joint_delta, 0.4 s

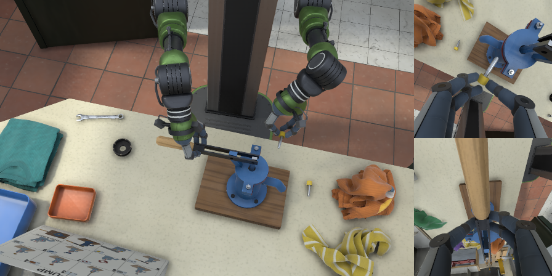R joints -15 8 104 2 -71 -155, 555 -41 268, -2 31 -95, -100 4 4, 16, tips 0 -17 146, 12 16 146, -12 16 146. L joints 5 -9 122 40 -89 109, 457 184 260, 20 0 -98, 34 -94 7, 6, tips 0 12 144, 12 -15 146, -12 -7 143. Torso joints 831. Camera 1038 64 1277, -45 -8 -89, -18 98 1

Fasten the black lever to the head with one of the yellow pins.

R498502500496495502485t500525489i500477489m500478491 L303526484411599653494t500493497i500511496m500500500
